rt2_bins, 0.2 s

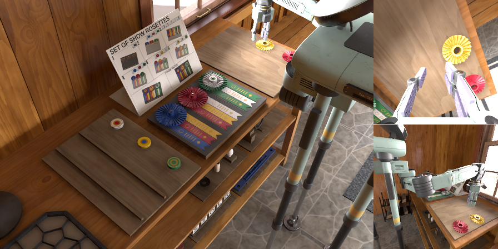R 612 -355 102, 0 1 -100, -50 -87 -1, 43. Base. Camera -144 1063 1132, 45 -53 -72, -76 -65 0

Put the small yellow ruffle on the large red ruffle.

0 127 93 120 128 129 115 163 128 128 128
